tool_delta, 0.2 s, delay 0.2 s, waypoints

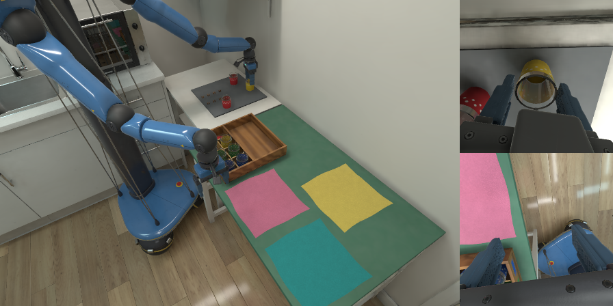R -112 759 580, 0 100 0, -86 0 -51, 94. L 67 849 1451, 1 100 0, 30 -1 -96, 61. Base. Camera 920, -5 71 70, 100 7 0

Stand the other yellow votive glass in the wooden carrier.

R500500500500500501500 L500500500500500500490 B500500500
